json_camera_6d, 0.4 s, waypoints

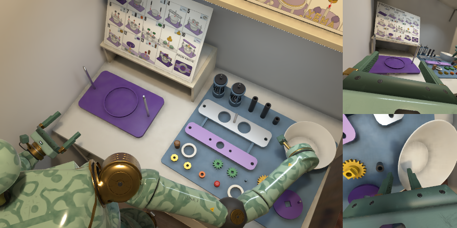R 448 175 1145, 27 20 94, 63 -78 -1, 39. L -384 40 1164, 69 -67 25, 72 62 -33, 110. Base. Camera 2025, -4 -44 -90
{"right": {"position": [0.448, 0.175, 1.145], "rotation": [-0.729, -0.596, 0.335, 0.630, -0.776, -0.010], "gripper": 0.039}, "left": {"position": [-0.384, 0.040, 1.164], "rotation": [-0.064, -0.406, -0.911, 0.716, 0.617, -0.326], "gripper": 0.110}, "base": [0.000, 0.000, 0.000]}

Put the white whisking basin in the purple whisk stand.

{"right": {"position": [0.450, 0.177, 1.153], "rotation": [-0.729, -0.597, 0.335, 0.630, -0.776, -0.012], "gripper": 0.000}, "left": {"position": [-0.384, 0.040, 1.164], "rotation": [-0.065, -0.406, -0.911, 0.716, 0.617, -0.326], "gripper": 0.110}, "base": [0.000, 0.000, 0.000]}
